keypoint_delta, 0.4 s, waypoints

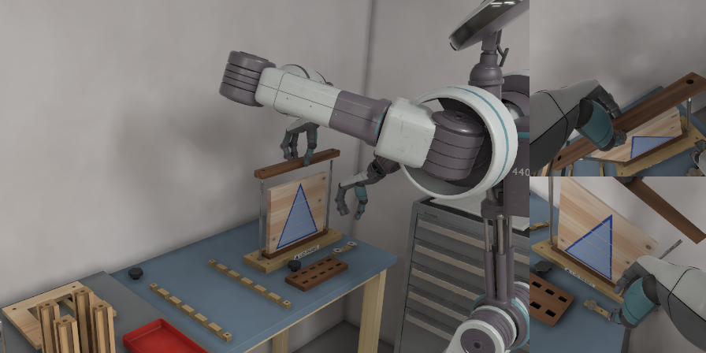R 317 739 1746, 0 100 -1, -72 1 69, 34, tips 21 31 153, 30 85 154, 6 85 154. L 134 554 1755, 0 100 0, 71 0 -70, 30, tips 21 -33 153, 29 -83 154, 5 -84 154. Base. Camera 894, 1 33 94, 100 -3 0

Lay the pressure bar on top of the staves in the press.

R500500499503500497496500503t500500500i500501500m500500500 L498503500490501512511500491t502477494i500514496m501508497 B500500500
